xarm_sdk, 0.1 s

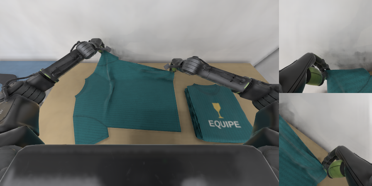R 562 -220 89, 21 -1 -98, 98 0 21, 0, tips 15 50 120, 19 59 126, 3 57 126, -12 51 122, -28 53 109. L 695 259 153, 47 4 -88, -88 -6 -47, 0, tips 13 -49 121, 24 -54 124, 4 -57 126, -12 -50 122, -27 -53 110. Base. Head 0 57. Camera 93 0 548, 54 0 -84, 0 -100 0
right.set_servo_cartesian([562.1, -219.8, 89.2, 167.8, 0.3, 89.8])
right.set_gripper_position(0)
right.move_thumb(14.6, 50.1, 120.2)
right.move_index(19.2, 58.9, 125.9)
right.move_middle(3.1, 56.7, 126.1)
right.move_ring(-12.1, 50.7, 121.8)
right.move_little(-27.6, 53.1, 108.8)
left.set_servo_cartesian([694.7, 259.5, 152.9, -152.1, 0.4, -86.1])
left.set_gripper_position(0)
left.move_thumb(13.1, -48.7, 120.5)
left.move_index(24.5, -53.8, 124.5)
left.move_middle(4.4, -57.1, 125.7)
left.move_ring(-12.3, -50.4, 121.5)
left.move_little(-27.1, -53.0, 109.6)
base.move(0.0, 0.0, 0.0)
head.move(0.0, 57.4)

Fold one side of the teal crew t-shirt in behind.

right.set_servo_cartesian([561.9, -219.8, 88.3, 167.4, 0.3, 89.8])
right.move_thumb(20.5, 76.2, 103.9)
right.move_index(19.3, 36.0, 115.4)
right.move_middle(4.6, 44.5, 119.8)
right.move_ring(-12.1, 51.1, 121.8)
right.move_little(-27.5, 53.0, 108.8)
left.set_servo_cartesian([676.8, 260.0, 158.3, -152.2, 0.4, -86.2])
left.move_thumb(19.8, -75.2, 104.2)
left.move_index(20.1, -36.5, 115.5)
left.move_middle(4.5, -45.7, 120.2)
left.move_ring(-12.3, -51.2, 121.5)
base.move(0.0, -0.1, 0.0)
